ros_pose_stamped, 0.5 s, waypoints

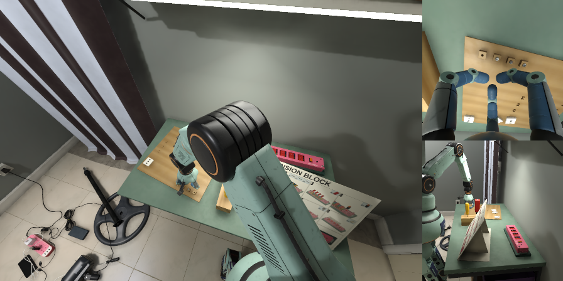R 287 415 75, 1 0 -100, 45 89 0, 15, tips 0 -16 133, 13 8 133, -14 7 132. Base. Camera 39 231 803, 58 17 -79, 29 -96 0
pose: {position: {x: 0.2869, y: 0.4146, z: 0.0753}, orientation: {x: 0.231, y: 0.973, z: 0.001, w: 0.004}}
gripper: {position: 0.0150}
thumb: {thumb_x: 0.0000, thumb_y: -0.0156, thumb_z: 0.1328}
index: {index_x: 0.0134, index_y: 0.0078, index_z: 0.1327}
middle: {middle_x: -0.0137, middle_y: 0.0073, middle_z: 0.1323}
base: {forward: 0.0000, left: 0.0000, turn_left: 0.000}

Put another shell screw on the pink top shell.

pose: {position: {x: 0.2693, y: 0.4238, z: 0.0520}, orientation: {x: 0.215, y: 0.977, z: 0.002, w: 0.000}}
gripper: {position: 0.0148}
thumb: {thumb_x: 0.0000, thumb_y: -0.0157, thumb_z: 0.1329}
index: {index_x: 0.0129, index_y: 0.0073, index_z: 0.1326}
